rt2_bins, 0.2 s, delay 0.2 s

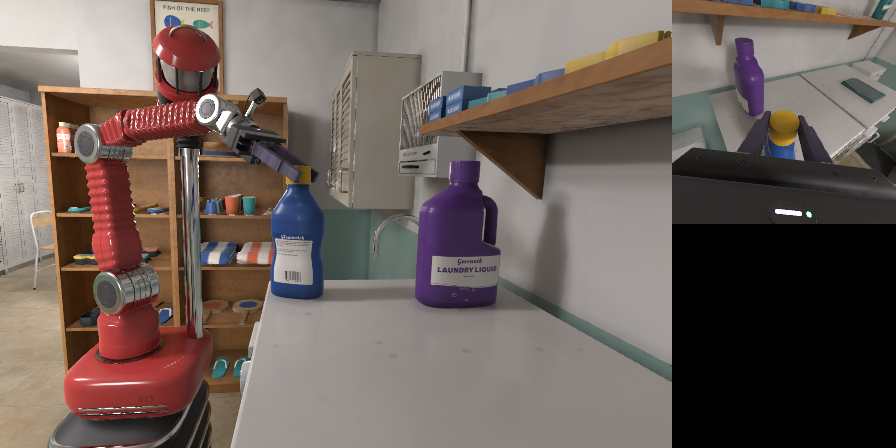R 334 484 1351, 53 70 -47, 80 -60 1, 48. Camera 1076 467 1360, -98 11 -14, 11 99 3

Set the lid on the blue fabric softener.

0 129 127 129 129 127 100 179
